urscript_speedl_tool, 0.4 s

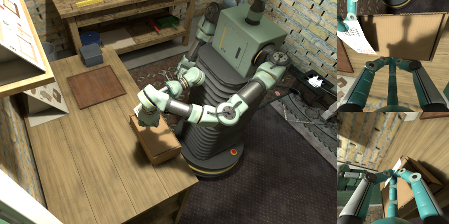R -7 893 746, -84 30 -46, 26 95 15, 0, tips 0 -6 146, 6 5 146, -6 5 146. L -25 887 610, -3 98 20, 85 14 -51, 0, tips 0 6 146, 6 -5 147, -7 -5 147. Base. Camera 1860, 6 79 61, 100 -7 0

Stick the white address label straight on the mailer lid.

speedl(in_tool([-0.144, 0.032, 0.010, -0.08, 0.01, 0.00]), a=5) # right
rq_move(253) # right
set_thumb([0.000, 0.000, 0.000]) # right
set_index([0.000, 0.000, 0.000]) # right
set_middle([0.000, 0.000, 0.000]) # right
speedl(in_tool([0.000, 0.000, 0.000, 0.00, 0.01, 0.00]), a=5) # left
rq_move(254) # left
set_thumb([0.000, 0.000, 0.000]) # left
set_index([0.000, 0.000, 0.000]) # left
set_middle([0.000, 0.000, 0.000]) # left
set_base([0.000, 0.000, 0.000])
